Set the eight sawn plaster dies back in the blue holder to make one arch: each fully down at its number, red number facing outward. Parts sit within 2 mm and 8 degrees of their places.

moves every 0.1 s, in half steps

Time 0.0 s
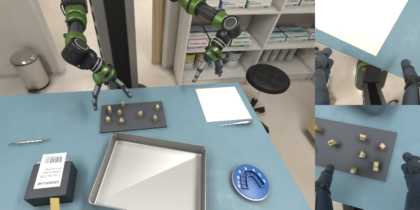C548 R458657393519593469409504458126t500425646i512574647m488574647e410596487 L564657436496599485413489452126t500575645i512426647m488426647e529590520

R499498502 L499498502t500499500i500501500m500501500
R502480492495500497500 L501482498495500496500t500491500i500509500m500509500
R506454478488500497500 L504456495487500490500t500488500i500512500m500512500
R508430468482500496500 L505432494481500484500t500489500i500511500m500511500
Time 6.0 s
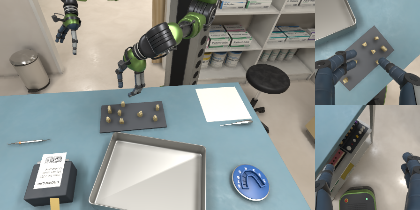C548 R393641469467587464429501570126t500425646i512574647m488574647e470596551 L476632387472593476421492561041t500530646i512471647m488471647e549594463

L491476505513466501500
L489482506514462502500
L487486505515460500500
L484492506515458500500
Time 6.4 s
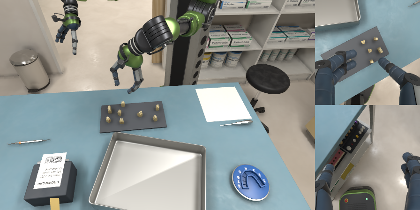C548 R393641469467587464429501570126t500425646i512574647m488574647e470596551 L473629388477595479409487539041t500530646i512471647m488471647e549595464

L482494505517458501500
L482498505518460500500
L482498505520460500500
L484498506521460499500
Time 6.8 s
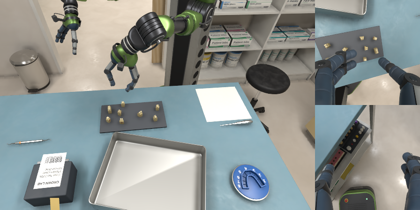C548 R393641469467587464429501570126t500425646i512574647m488574647e470596551 L470629388482597485402484513041t500530646i512471647m488471647e547594463

L483498508521460497500
L482498505522462495500
L482498505523464493500
L483500503526466492500
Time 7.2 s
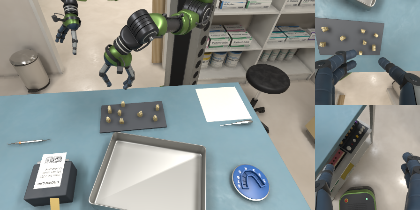C548 R393641469467587464429501570126t500425646i512574647m488574647e470596551 L467629389488599496402488487041t500530646i512471647m488471647e544593461

L485504504527466490500
L488506501527470489500
L490508502526474488500
L495508502522478490500
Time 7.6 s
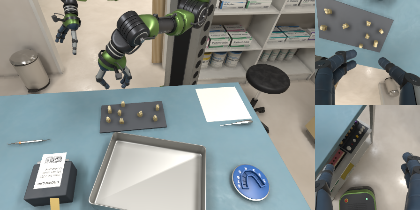C548 R393641469467587464429501570126t500425646i512574647m488574647e470596551 L464631390495599511405499468041t500530646i512471647m488471647e539591456

L496508503517484492500
L499506502511490496500
hold
hold
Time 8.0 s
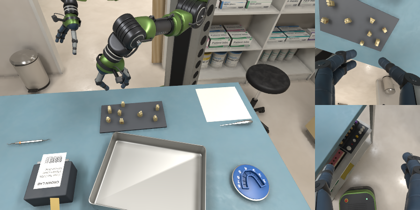C548 R393641469467587464429501570126t500425646i512574647m488574647e470596551 L464632390496598517408503462041t500530646i512471647m488471647e537589453

hold
hold
R502506501e496508498 L501508503e497506496
R502522501e496522498 L501522503e497520496
R502540501e498538499 L502538501e497536496
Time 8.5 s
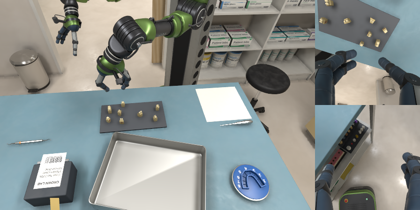C548 R393643469467587464429501570126t500425646i512574647m488574647e470598551 L464634390496598517408503462041t500530646i512471647m488471647e537591453

R502554501e498546499 L502552501e499546497
R501558503e498550499 L502558501e498548499
R501552503e498548499 L502554501e498548499
R501546503e496548498 L501548503e497546496
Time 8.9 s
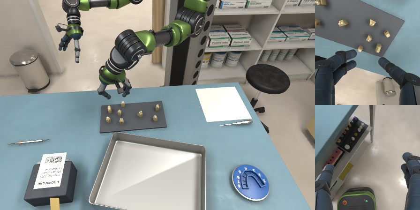C548 R393654469467587464429501570126t500425646i512574647m488574647e470607551 L464645390497598517408503462041t500530646i512471647m488471647e537599453

R502546501e496548498 L503546504e497546496
R502546501e496548498 L503546504e497546496
R502544501e496548498 L502544501e497546496
R502544501e496548498 L502544501e497546496
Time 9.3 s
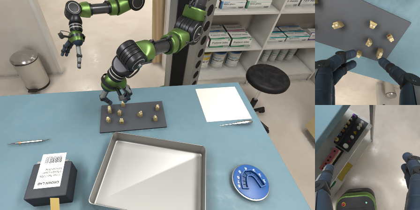C548 R393663469467587464429501570126t500425646i512574647m488574647e470615551 L464653390497598517408503462041t500530646i512471647m488471647e537608453

R502540501e496548498 L502540501e495546496
R502528501e496542498 L502528501e495540496
hold
hold
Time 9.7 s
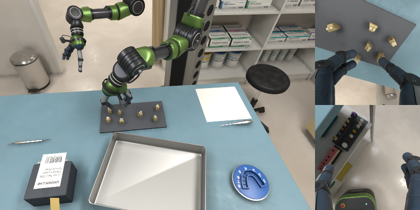C548 R393668469467587464429501570126t500425646i512574647m488574647e470623551 L464658390496598517408503462041t500530646i512471647m488471647e537616453

R501498503
hold
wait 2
Lt500489500i500511500
hold
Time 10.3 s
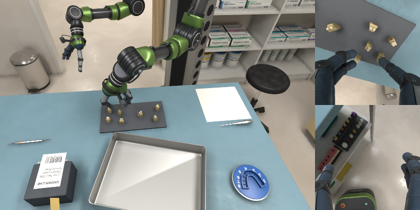C548 R393668469467587464429501570126t500425646i512574647m488574647e470623551 L464658390496598517408503462039t500528646i512473647m488471647e537615453

hold
hold
hold
hold
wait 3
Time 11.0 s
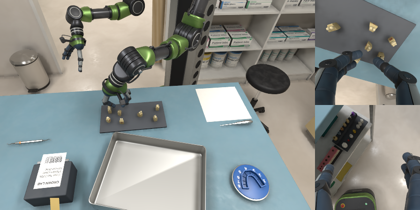C548 R393668469467587464429501570126t500425646i512574647m488574647e470623551 L464658390496598517408503462025t500519646i512482647m488471647e537615453

L501524503501500498500
L498546504
L498552504
L501540503
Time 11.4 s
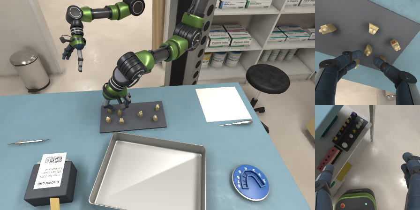C548 R393668469467587464429501570126t500425646i512574647m488574647e470623551 L464664390498598518408505462025t500519646i512482647m488471647e537615453

L502528501
L502518501
L502508501
hold
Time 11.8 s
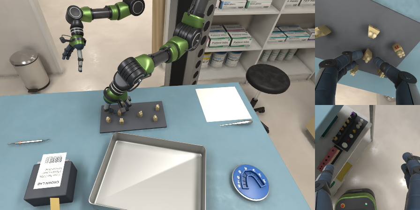C548 R393668469467587464429501570126t500425646i512574647m488574647e470623551 L464668390497598518408504462025t500519646i512482647m488471647e537616453

hold
hold
Lt500493500i500506500
hold
hold
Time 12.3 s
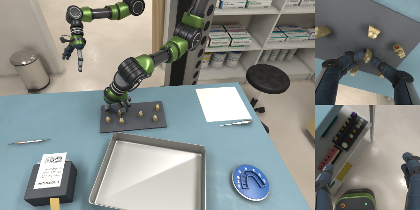C548 R393668469467587464429501570126t500425646i512574647m488574647e470623551 L464669390497598518408504462018t500514646i512486647m488471647e537616454

Lt500498500i500503500
Lt500498499i500504499
Li500506499
Lt500497498i500507498
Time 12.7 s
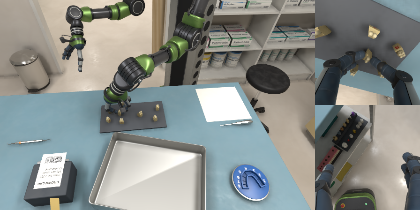C548 R393668469467587464429501570126t500425646i512574647m488574647e470623551 L464669390497598518408504462016t500513646i512488647m488471647e537616454

Lt500496499i500508498
Li500508497
Lt500495499i500508497
hold
hold
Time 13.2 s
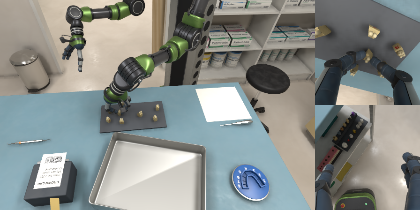C548 R393668469467587464429501570126t500425646i512574647m488574647e470623551 L464669390497598518408504462016t500513646i512489647m488471647e537616454

L502486501
L502472501
L502458501497504501500
L502452501494506504500
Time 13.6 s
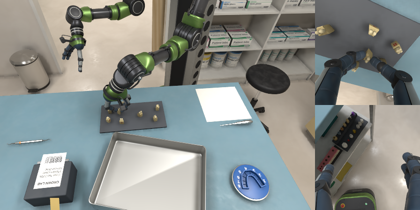C548 R393668469467587464429501570126t500425646i512574647m488574647e470623551 L464665390497598517407504462016t500513646i512489647m488471647e537616453

L504458502489514506500
L505466498482522509500
L510470493477528511500
L512472488474532512500
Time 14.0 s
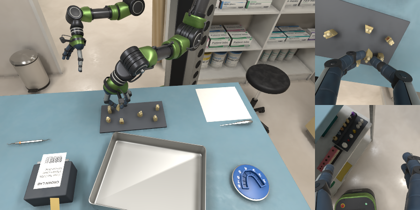C548 R393668469467587464429501570126t500425646i512574647m488574647e470623551 L464658389493599508404496474016t500513646i512489647m488471647e539617456

L517472483473534510500
L522474477472536507500
L526476472474536503500
L530480468475536502500
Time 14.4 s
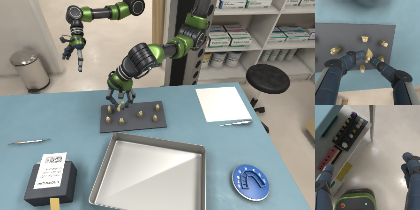C548 R393668469467587464429501570126t500425646i512574647m488574647e470623551 L468653385489599493401488497016t500513646i512489647m488471647e542618457

L533480462476536500500
L539482459477538498500
L543484456477538493500
L546486453477538492500
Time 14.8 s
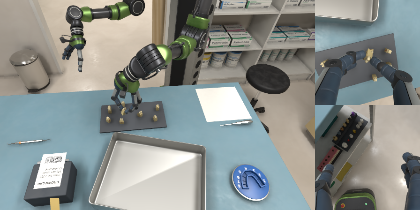C548 R393668469467587464429501570126t500425646i512574647m488574647e470623551 L474650377486597481403491522016t500513646i512489647m488471647e544618455

L549486452481538489500
L552488451481540489500
L554490450482540487500
L556496451482538487500
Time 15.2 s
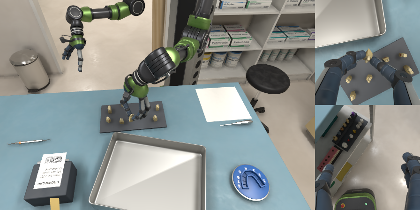C548 R393668469467587464429501570126t500425646i512574647m488574647e470623551 L483648368487595472411501546016t500513646i512489647m488471647e545616450

L559496450481538484500
L560498451481538484500
L561498454481538484500
L563498454483538485500
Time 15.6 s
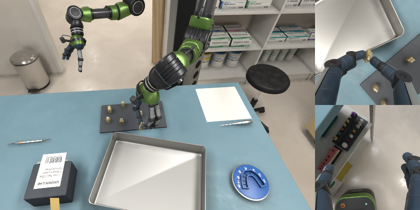C548 R393668469467587464429501570126t500425646i512574647m488574647e470623551 L494648358487592463426516565016t500513646i512489647m488471647e546614445

L565498455482538483500
L564498457482536481500
L565498460482536481500
L565498460482536481500
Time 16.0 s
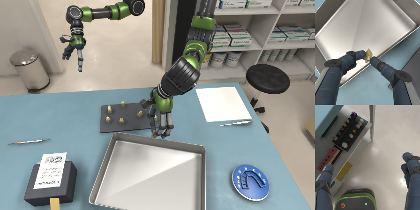C548 R393668469467587464429501570126t500425646i512574647m488574647e470623551 L505648349488589456445531578016t500513646i512489647m488471647e548612440

L566498462483536479500
L566496462482536478500
L566498467484536477500
L566498467485534475500
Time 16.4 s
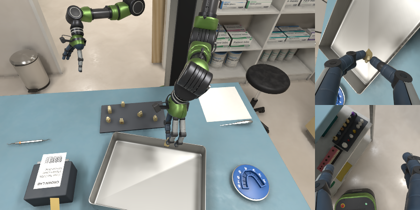C548 R393668469467587464429501570126t500425646i512574647m488574647e470623551 L517648342488585449469545584016t500513646i512489647m488471647e550611437

L565498469488534474500
L565496469488534474500
L566496471490536473500
L567496474490536473500
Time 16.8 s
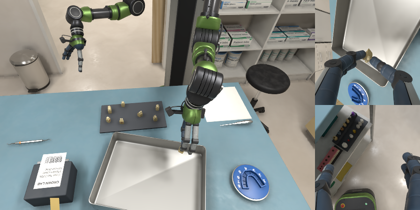C548 R393668469467587464429501570126t500425646i512574647m488574647e470623551 L529648335489583445496554584016t500513646i512489647m488471647e552610434

L565496475493534472500
L564496477496534471500
L563494479497534472500
L560494480499536473500
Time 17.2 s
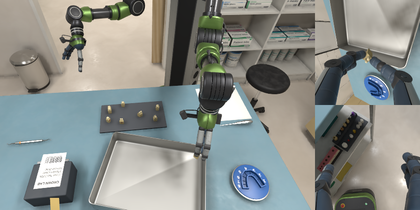C548 R393667469467587464429501570126t500425646i512574647m488574647e470623551 L541647331491583445524556580016t500513646i512489647m488471647e554608431

L559496481502536472500
L559496483502536472500
L557500487506536474500
L555500486507536477500
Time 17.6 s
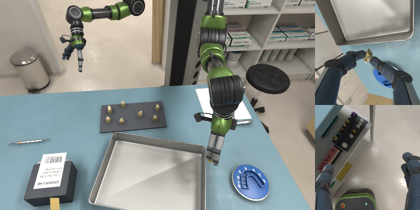C548 R393668469467587464429501570126t500425646i512574647m488574647e470623551 L552647327492585448551548572016t500513646i512489647m488471647e556606428

L552502487508538477500
L550504488508538477500
L549504490510538478500
L549504490510538478500
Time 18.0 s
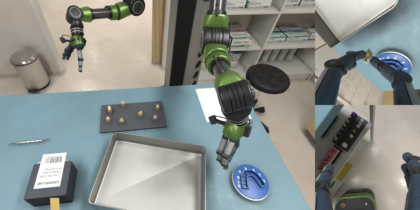C548 R393667469467587464429501570126t500425646i512574647m488574647e470623551 L561648324492589455572536559016t500513646i512489647m488471647e558603424

L545504493511540481500
L543504494512540484500
L541504493511540485500
L538506494511540485500
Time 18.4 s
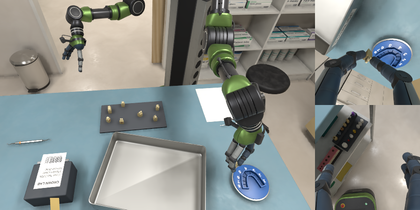C548 R393667469467587464429501570126t500425646i512574647m488574647e470623551 L569650322492593464589523540016t500513646i512489647m488471647e560601421

L535506496510540487500
L535506496511540490500
L532510497511542490500
L529514498511542492500
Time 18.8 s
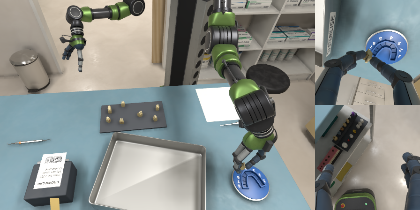C548 R393667469467587464429501570126t500425646i512574647m488574647e470623551 L575652321490596474597515517016t500513646i512489647m488471647e563599419

L525514498511542492500
L523512498510542493500
L519510498509540495500
L515510500506536496500
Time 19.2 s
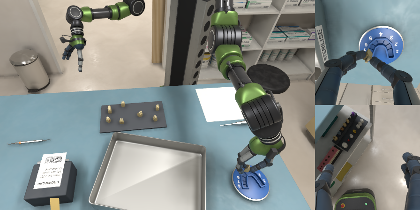C548 R393667469467587464429501570126t500425646i512574647m488574647e470623551 L580655320489598483599510491016t500513646i512489647m488471647e565598418

L513508501505532498500
L510506502504526500500
L505502503502518501500
L503500504500508500500
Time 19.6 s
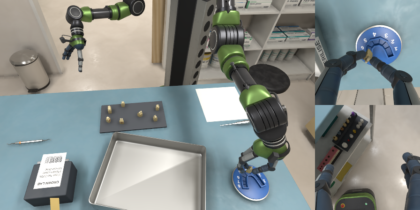C548 R393667469467587464429501570126t500425646i512574647m488574647e470623551 L582656320487598489596510475016t500513646i512489647m488471647e566597417

hold
hold
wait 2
L496496503
hold
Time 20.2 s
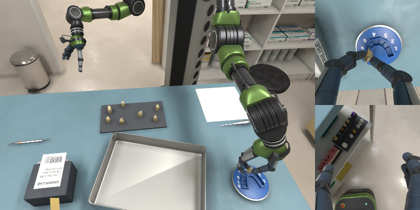C548 R393667469467587464429501570126t500425646i512574647m488574647e470623551 L582656320487598488596510474016t500513646i512489647m488471647e566598418

hold
hold
L502500505
L504504506499498502500
L504512506
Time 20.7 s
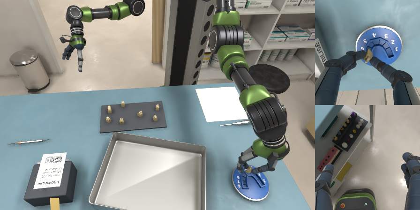C548 R393667469467587464429501570126t500425646i512574647m488574647e470623551 L582657321486598488596510474016t500513646i512489647m488471647e566598418

L503518504
L503524504
L501528503
L501528503
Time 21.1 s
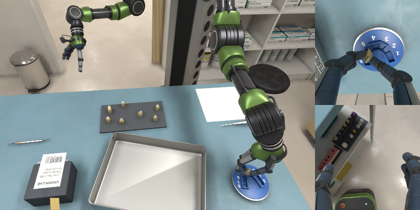C548 R393667469467587464429501570126t500425646i512574647m488574647e470623551 L582662321486598488596511475016t500513646i512489647m488471647e567598418

L501522503
L501516503
L500512504
L498508504
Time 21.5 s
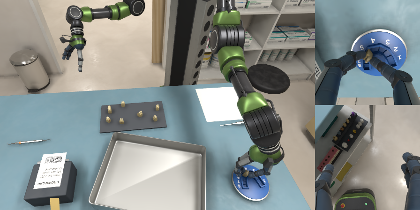C548 R393667469467587464429501570126t500425646i512574647m488574647e470623551 L582666321486598488596511475016t500513646i512489647m488471647e567597417

hold
hold
hold
Lt500511500i500489500m500511500
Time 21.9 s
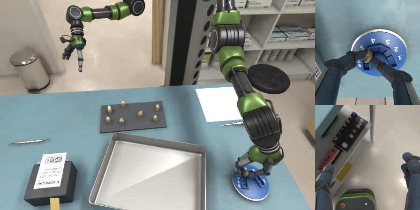C548 R393667469467587464429501570126t500425646i512574647m488574647e470623551 L582666321486598488596510475016t500513646i512489647m488472647e567597417

Lt500514499i500491498
Lt500513498i500491498
L501496503t500504500i500488500
Lt500497500i500489501
